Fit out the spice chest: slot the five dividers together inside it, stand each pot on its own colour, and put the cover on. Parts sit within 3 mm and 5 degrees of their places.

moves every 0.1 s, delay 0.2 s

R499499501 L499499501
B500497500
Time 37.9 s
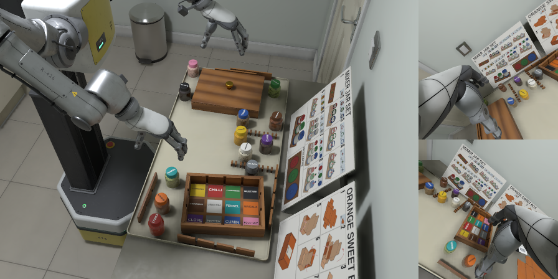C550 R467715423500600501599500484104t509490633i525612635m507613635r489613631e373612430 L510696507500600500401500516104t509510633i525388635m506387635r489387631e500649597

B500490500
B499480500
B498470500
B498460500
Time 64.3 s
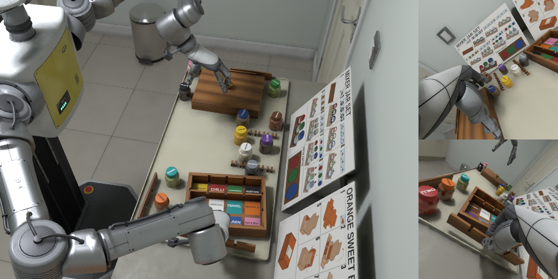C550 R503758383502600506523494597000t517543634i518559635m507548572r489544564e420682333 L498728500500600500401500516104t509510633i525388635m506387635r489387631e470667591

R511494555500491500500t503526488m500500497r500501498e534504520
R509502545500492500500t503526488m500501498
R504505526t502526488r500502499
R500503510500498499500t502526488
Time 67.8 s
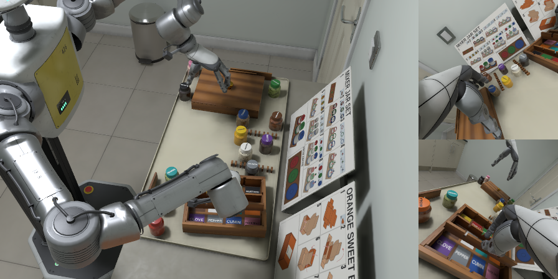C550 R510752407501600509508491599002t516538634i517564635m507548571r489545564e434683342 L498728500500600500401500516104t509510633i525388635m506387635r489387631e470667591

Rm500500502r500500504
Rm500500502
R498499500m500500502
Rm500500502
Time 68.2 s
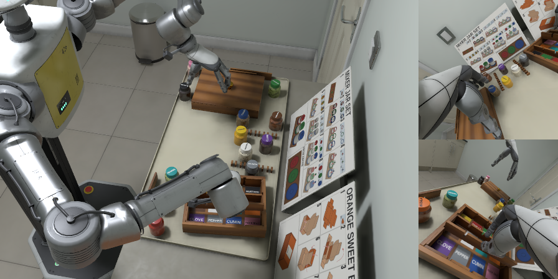C550 R510752407501600509508491599004t516537634i517565635m507547577r489543571e434683342 L498728500500600500401500516104t509510633i525388635m506387635r489387631e470667591

Rm500500502
Rm500500502
hold
R506499500t500502500i500498500
R519499499498500500500t501503501i500497501
R528500499496500500500
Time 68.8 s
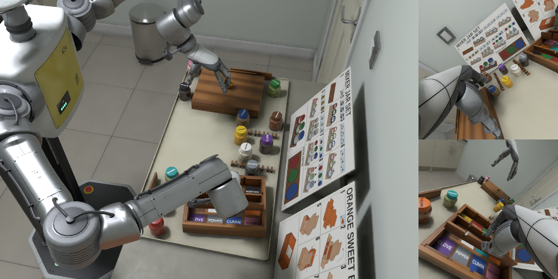C550 R510752407501600509508491599004t516537634i517565635m507547580r489544571e434684342 L498728500500600500401500516104t509510633i525388635m506387635r489387631e470667591

R529500500496500500500t500504500i500495500
R526500500496500500500t501505500i501493500
R522499500t501505500i501494500e521500521
R518499500497500500500t501505500i501495499
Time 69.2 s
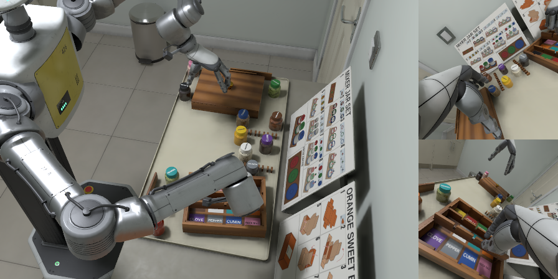C550 R521752406500600505508495600000t517541635i517561636m507547580r489544571e443686350 L498729500500600500401500516104t509510633i525388635m506387635r489387631e470667591

R516499499t500506498i501492497
R513500499498501499500t502519492i504479491m500500497r500500498
R510500499498501499500t501513495i502485495r500500497
R506503500t500504499i501494499m500500496r500500497
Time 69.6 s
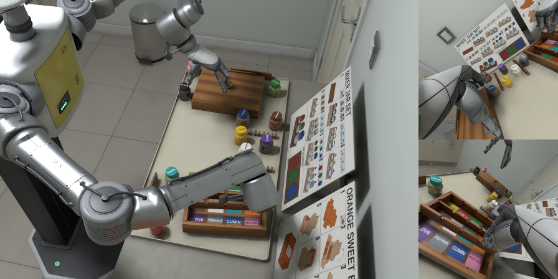C550 R529752405499600502508498600000t517544635i518556636m507547580r489544571e449685356 L498728500500600500401500516104t509510633i525388635m506387635r489387631e470667591

R502510500499500500500t501503499i501495499m500500497r500500497
R500511500t501503499i501497499m500500497r500500497
R499507500i501498499r500501498
Rt501505498i501496499
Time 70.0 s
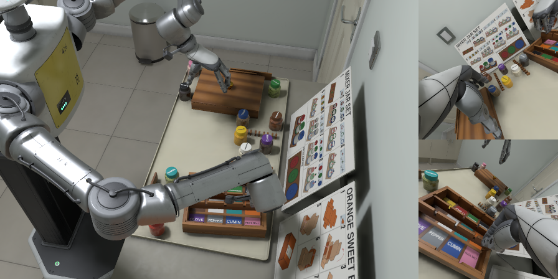C550 R532755405500600500508500600000t517543635i518555636m507548575r489544567e451687359 L498728500500600500401500516104t509510633i525388635m506387635r489387631e470667591

hold
hold
R488496501
R477494502i500496499
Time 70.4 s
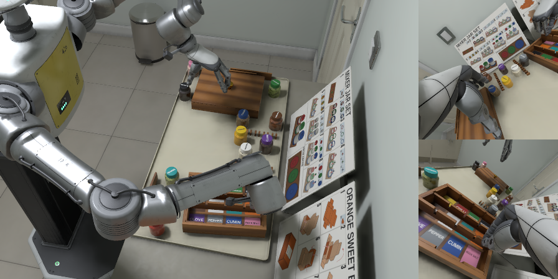C550 R532756405500600500508500600000t517543634i519556636m507547574r489545566e451688359 L498728500500600500401500516104t509510633i525388635m506387635r489387631e470667591

R464495503e479492476
R456497504t501504499e475490474 Le501500500
R458498503t501504498i501497499e476492477
R467500503e482495483
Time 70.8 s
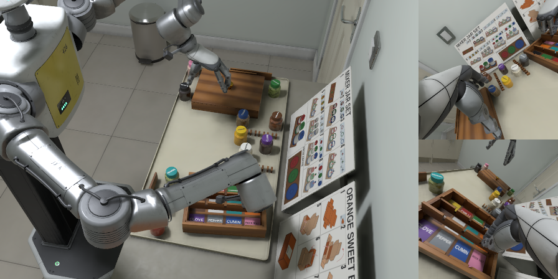C550 R522755406500600499508501600000t517543634i518555636m507547574r489545566e442684349 L498728500500600500401500516104t509510633i525388635m506387635r489387631e470667591

R482505502i501498499
R493512501t501504499i500499500
R499515500
R499516500
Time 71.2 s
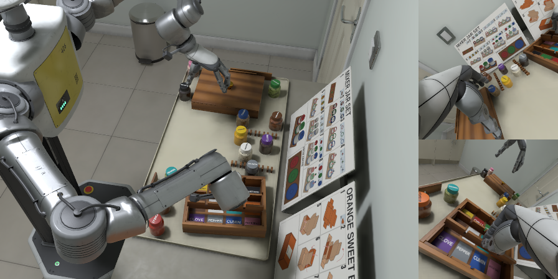C550 R511756407500600500508500600000t517541634i519554635m507547574r489545566e437683344 L498728500500600500401500516104t509510633i525388635m506387635r489387631e470667591

R499516500t501505498
R499516500
hold
R499504500
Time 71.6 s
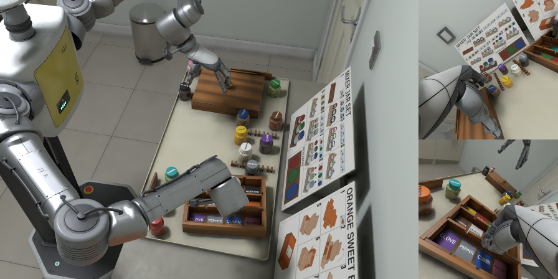C550 R511763407500600500508500600000t517542634i519554635m507547574r489545566e437687344 L498728500500600500401500516104t509510633i525388635m506387635r489387631e470667591

Ri500501500
Rt501504499
hold
Li499500500m500507500r500502500
Rt501505498i500502500 Li496500500m499528494r499521500
